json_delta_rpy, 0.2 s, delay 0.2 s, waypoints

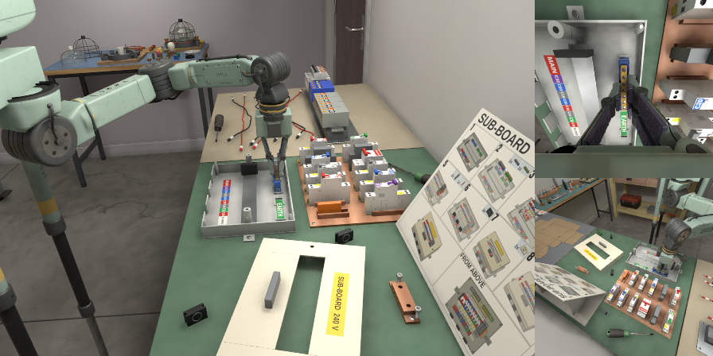R 727 98 54, 0 0 -100, 100 0 0, 8. Base. Camera 713 -854 527, -1 88 -47, 100 -2 -6

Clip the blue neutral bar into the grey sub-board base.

{"arm": {"position": {"x": 0.0, "y": 0.1, "z": -2.9}, "rotation": {"roll": -0.1, "pitch": -0.1, "yaw": 0.5}, "grip": 0.00}, "base": {"forward": -0.7, "left": 0.2, "turn_left": 0.0}}
